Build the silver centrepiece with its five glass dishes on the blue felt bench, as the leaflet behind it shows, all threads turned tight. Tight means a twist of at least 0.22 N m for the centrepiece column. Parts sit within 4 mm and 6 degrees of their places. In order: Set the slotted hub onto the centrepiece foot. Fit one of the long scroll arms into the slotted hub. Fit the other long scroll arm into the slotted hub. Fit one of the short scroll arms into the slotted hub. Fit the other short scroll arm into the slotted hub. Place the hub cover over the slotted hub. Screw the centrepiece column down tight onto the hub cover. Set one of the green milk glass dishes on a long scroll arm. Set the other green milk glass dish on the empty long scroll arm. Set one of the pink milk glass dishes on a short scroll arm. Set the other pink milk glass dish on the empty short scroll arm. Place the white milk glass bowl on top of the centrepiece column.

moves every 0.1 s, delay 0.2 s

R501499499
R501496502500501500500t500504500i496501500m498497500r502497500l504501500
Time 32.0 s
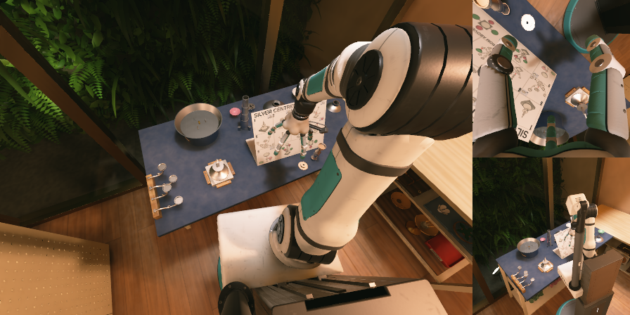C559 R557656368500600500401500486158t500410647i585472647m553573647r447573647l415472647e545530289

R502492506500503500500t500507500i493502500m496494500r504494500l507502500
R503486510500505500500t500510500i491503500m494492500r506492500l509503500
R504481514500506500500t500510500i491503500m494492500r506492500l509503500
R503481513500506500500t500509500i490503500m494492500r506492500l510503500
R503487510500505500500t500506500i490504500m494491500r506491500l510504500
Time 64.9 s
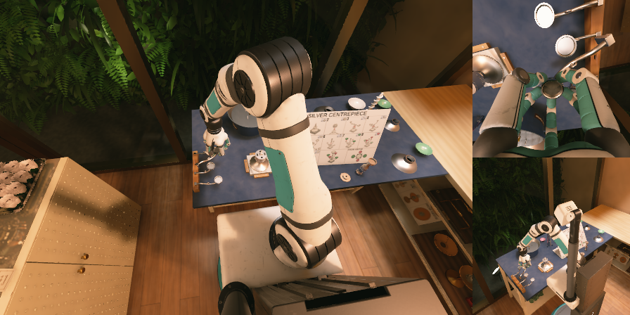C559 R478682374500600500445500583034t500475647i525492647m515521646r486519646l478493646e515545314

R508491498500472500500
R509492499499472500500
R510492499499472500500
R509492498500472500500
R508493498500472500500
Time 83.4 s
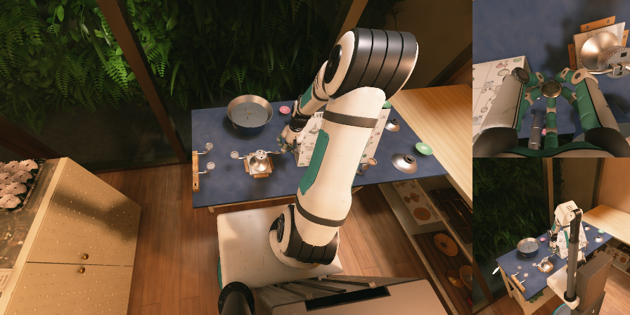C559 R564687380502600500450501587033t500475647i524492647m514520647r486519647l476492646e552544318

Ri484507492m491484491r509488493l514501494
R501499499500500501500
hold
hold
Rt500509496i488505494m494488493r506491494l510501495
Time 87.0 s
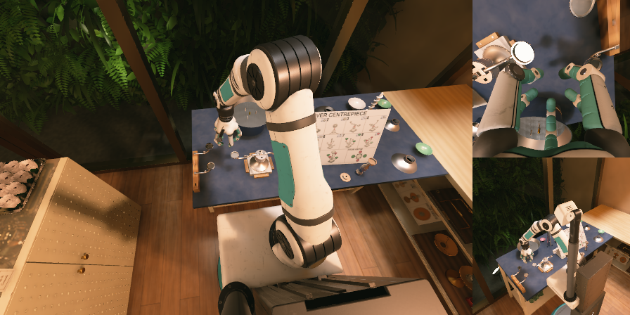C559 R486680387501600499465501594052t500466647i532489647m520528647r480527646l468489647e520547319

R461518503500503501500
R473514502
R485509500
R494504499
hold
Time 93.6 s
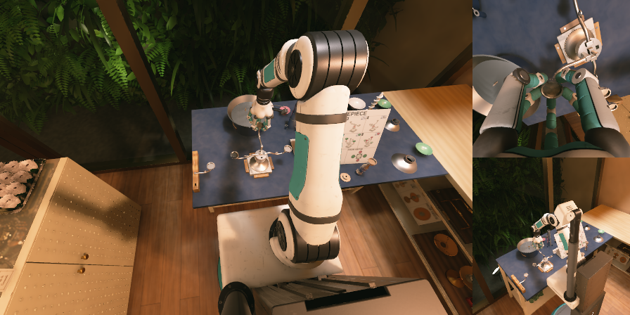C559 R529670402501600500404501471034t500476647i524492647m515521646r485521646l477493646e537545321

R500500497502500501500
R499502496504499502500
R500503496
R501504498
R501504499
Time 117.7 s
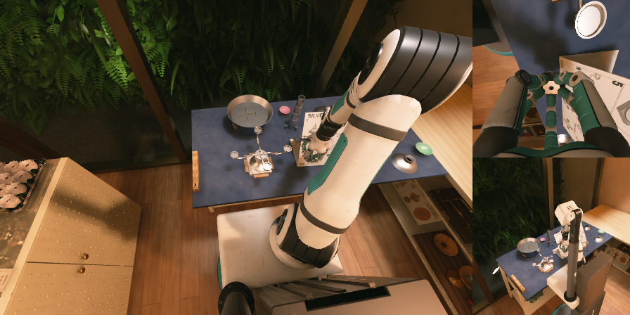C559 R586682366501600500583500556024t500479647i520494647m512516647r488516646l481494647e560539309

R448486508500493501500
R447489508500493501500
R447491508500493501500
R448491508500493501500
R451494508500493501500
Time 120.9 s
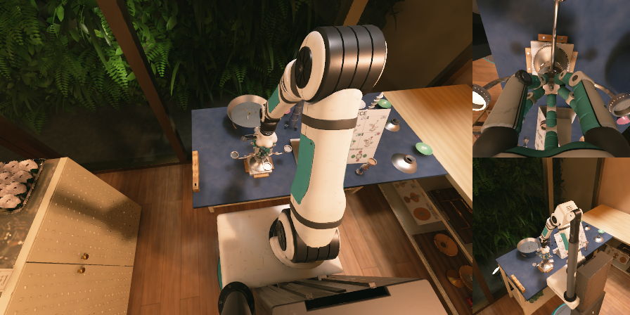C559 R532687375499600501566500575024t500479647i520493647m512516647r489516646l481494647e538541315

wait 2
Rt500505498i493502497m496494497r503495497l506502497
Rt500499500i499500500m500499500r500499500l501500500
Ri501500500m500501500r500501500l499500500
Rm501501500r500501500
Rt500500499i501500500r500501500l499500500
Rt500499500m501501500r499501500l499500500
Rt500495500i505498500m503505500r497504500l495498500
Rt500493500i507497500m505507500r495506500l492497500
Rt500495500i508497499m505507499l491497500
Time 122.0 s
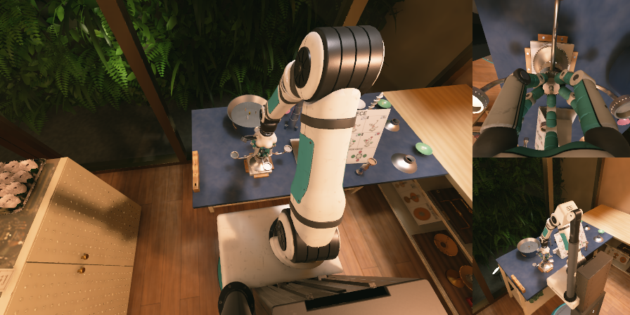C559 R532688375499600501566500575029t500477647i521493647m513518647r488518647l480493647e538542316

Rt500497500i506498499m504506499l493498500
Rt500501500m502502500r498503500l495498500
Rt500501500i499501500m499499500r498503500l500500501
R501495499m498498501r499502501l502501501
R501485499r500499500l503501500
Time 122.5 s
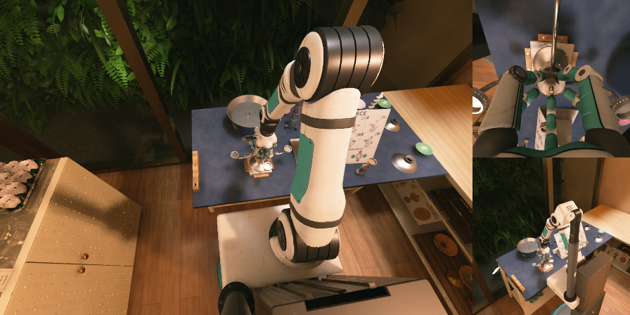C559 R532688375499600501566500575043t500471647i529490646m518525646r483523646l470490646e538542316

R510477499t500495500i503499500m502503500r498503500l498499499
R526475497500499500500t500492500i507498501m504506500r496505500l494498500
R541480495500498500500i506498500l494498500
R550489495499498500500
R553496495499498499500
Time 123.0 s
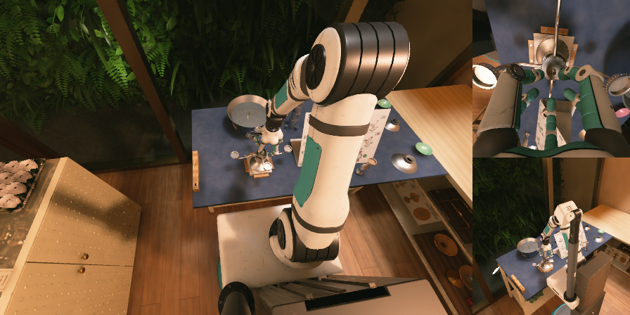C559 R539679375499600501566500575051t500466647i532490647m519527647r480527647l469490647e541538310

R554500495500498499500l499500500
R554501494500497499500
R554502494
R554502495499498499500
R554502495500497499500
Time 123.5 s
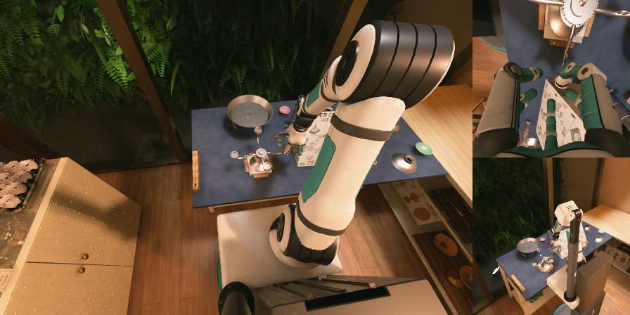C559 R567678372499600500562500578056t500464647i534489646m521529647r479529647l466489647e551537308

R553501494500497499500
R553502494500498499500
R553502494500498499500
R553502494500498499500
R553501495500498499500
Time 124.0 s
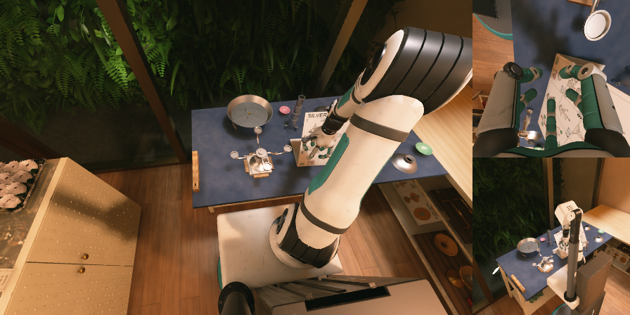C559 R595679370499600500559501581056t500464647i534489646m521529647r479529647l466489647e562540309

R553502495500497499500
R553502494
R552502494500498499500
R552501494500498499500
R552501494500497500500
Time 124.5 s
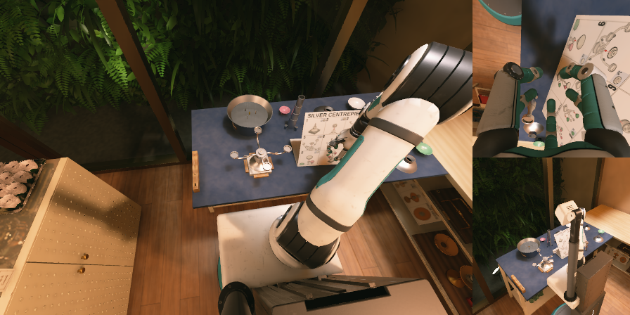C559 R624681367500600500555500583056t500464647i534489646m521529647r479529647l466489647e576546311

R553502495
R552503495500498499500
R550504495500498499500
R545507495500498499500
R536509495500498499500
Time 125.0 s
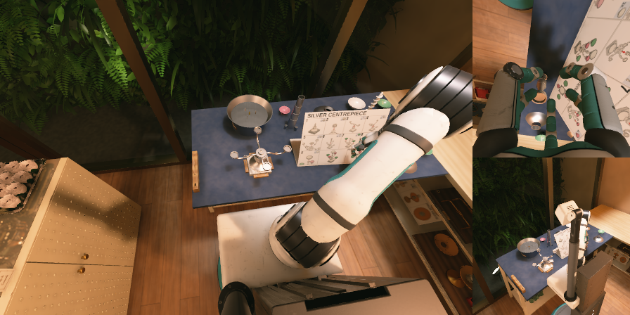C559 R652682365499600499552501586056t500464647i534489646m521529647r479529647l466489647e590556312

R523507496
R511503498
R504501499
hold
hold
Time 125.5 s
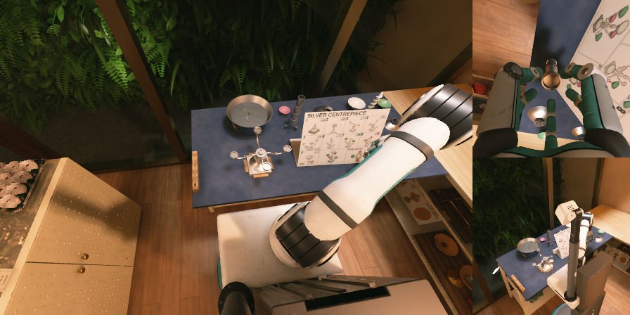C559 R666686363500600499550501587056t500464647i534489646m521529647r479529647l466489647e599565313

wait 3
R497498499
hold
hold
R499499499
hold
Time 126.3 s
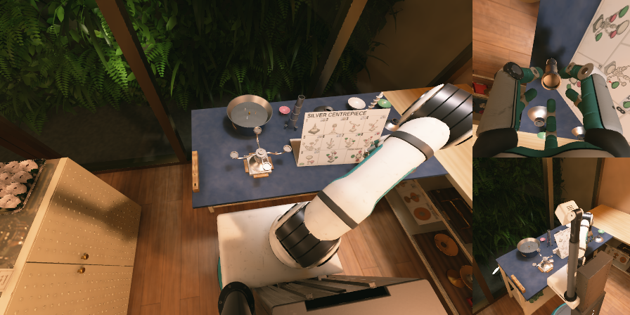C559 R665686363500600499550501587056t500464647i534489646m521529647r479529647l466489647e599565313

hold
R499503499
R500507500501500500500
R500509500
R500509499
R499509499
R499508499
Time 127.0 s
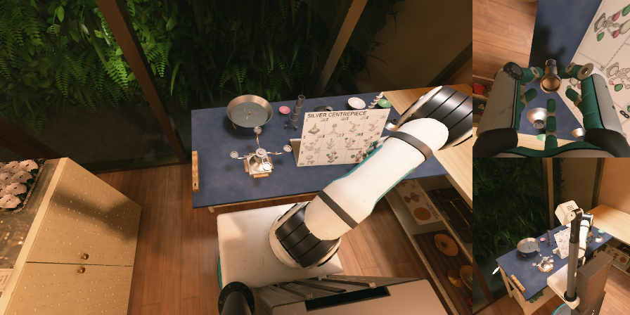C559 R666689364500600500550500587056t500464647i534489646m521529647r479529647l466489647e600567313

R499505499
hold
hold
Rt500502500m499498500r501499500l502500500
Rt500505500i496501501m497495500r503496500l505502500
Rt500509500i493502501m495493500r505493500l508503500
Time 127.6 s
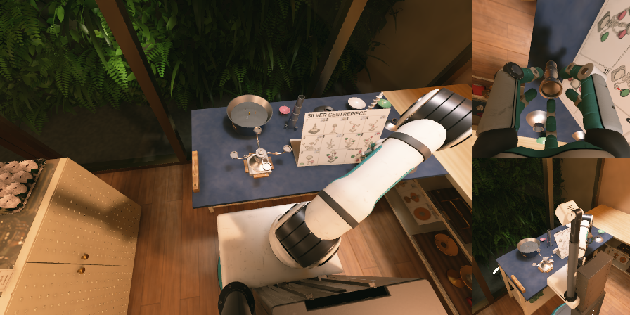C559 R666693364500600500550500587056t500464647i534489646m521529647r479529647l466489647e601569314

Rt500510500i490503500m494491500r506491500l510503500
Rt500511500i489504500m494491500r507490500l511503500
Rt500506500i494502500m497495500r503495500l506502500
Rt500502499i498501499m498498499r501498499l502501499
Rt500505497i493502496m495492496r505494496l508502496
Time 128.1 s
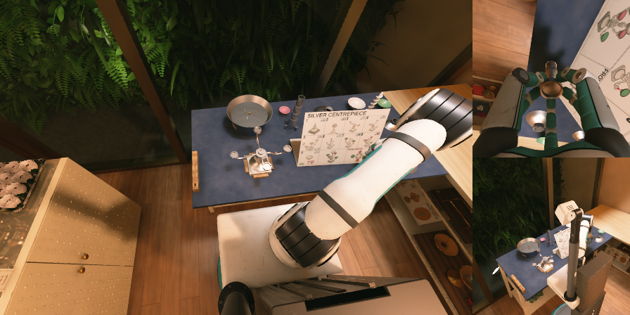C559 R666692364500600500550500587035t500475648i525492648m515521648r485521648l475492648e601569314

Rt500510495i487504493m491488493r508489493l514504493
Rt500512494i484505492m489485491r510486492l517505491
hold
R499496499m490486491r509487492
R499492499l515506492
R500487499
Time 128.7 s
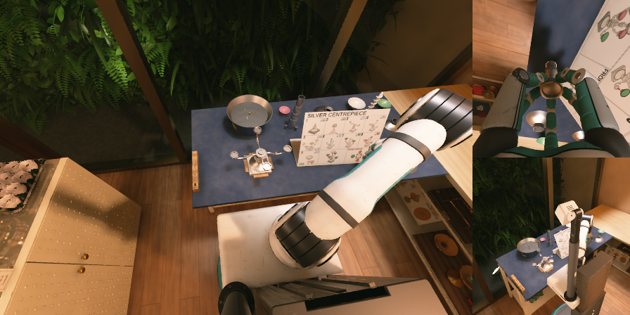C559 R666693364500600500550500587033t500476647i524492647m514520647r486520647l477492647e601569314

R500483499
R499477499
R499473499
R499480499
hold
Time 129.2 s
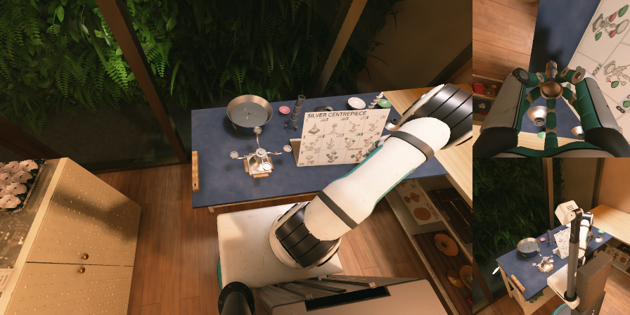C559 R665685364500600500550500587033t500476647i524492647m514520647r486520646l477492647e599565312

hold
hold
R490495500500495500500
R478491501500489500500
R463485503500482500500i486506493m491485492r508487493
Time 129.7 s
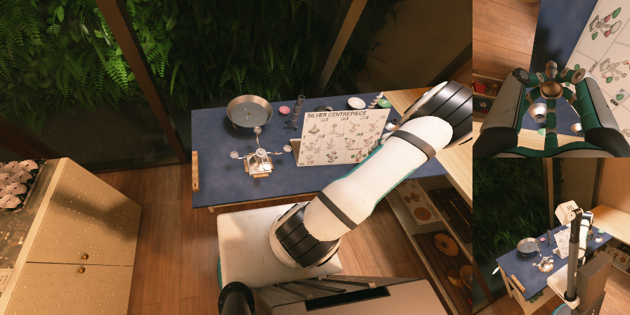C559 R665682364500600500549500587033t500476647i524492647m514520647r486520646l477492647e598563311

R452482503500477500500
R446480504500474500500
R445480504500474500500
R446480504500474501500
R447481503499474501500
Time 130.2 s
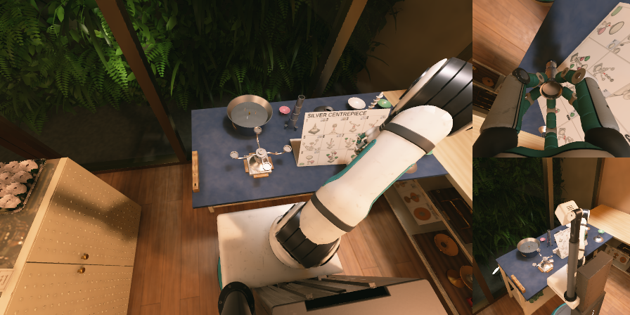C559 R643674366500600500513500599033t500476647i524492647m515520647r486520646l477492647e586551309

R446481503499474501500
R446480504500474501500
R446480504500474501500
R446481504500474500500
R446481504500473500500
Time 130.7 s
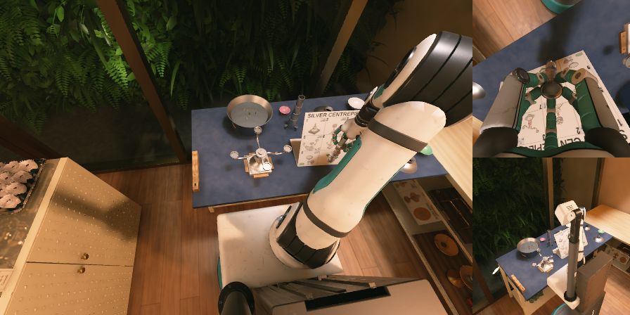C559 R615664368500600500465500594033t500476647i524492647m515520647r486520646l477492647e569540304

R447480504500473501500
R447480504500474501500
R447481504500474501500
R447482504500474501500
R446484504500474501500
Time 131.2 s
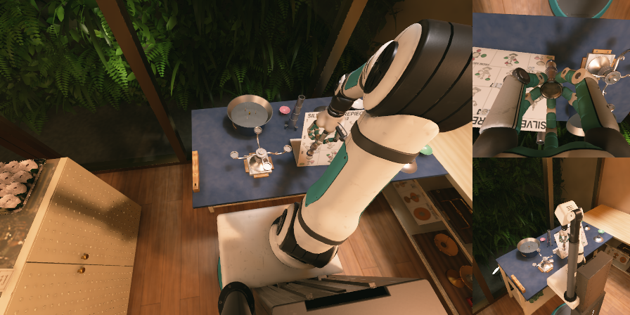C559 R586654371501600500425501566033t500476647i524492647m515520647r486520646l477492647e554533295

R446487504500473501500
R445491504500472501500
R445494505500472501500
R445495505500473501500
R448498504500474501500
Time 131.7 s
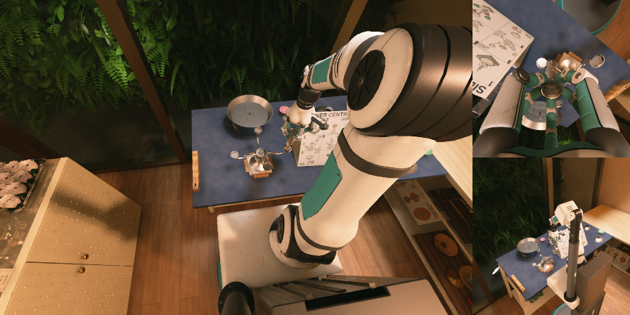C559 R557648373501600500402501521033t500476647i524492647m515520647r486520646l477492647e545530289

R453502504500477501500
R466504503500483501500
R480504502500490501500
R492502500500495501500
hold
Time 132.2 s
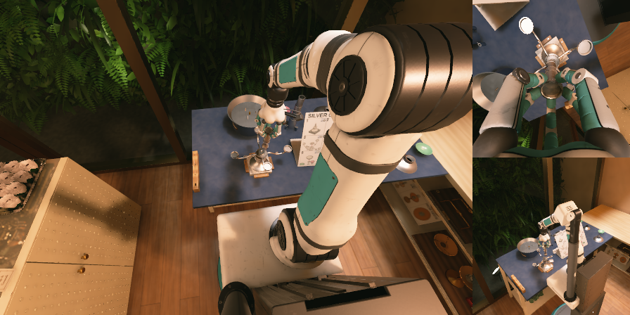C559 R533649375501600500402501481033t500476647i524492647m515520647r486520646l477492647e541530290

R501499499
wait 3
R502499499
R503499499i486507492l516505492
hold
R502498499
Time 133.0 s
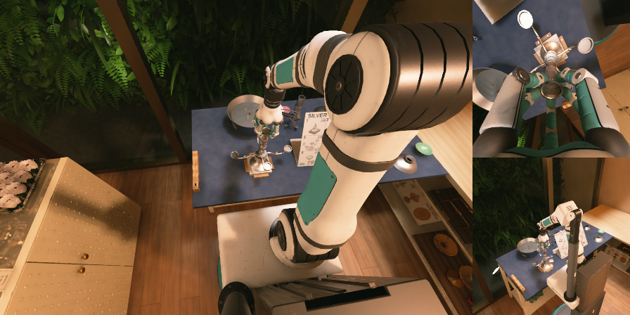C559 R532650375500600500402500478033t500476647i524492647m515520647r486520646l477492647e540530291

hold
hold
R500505499
R499511499
R499511499
R500508499
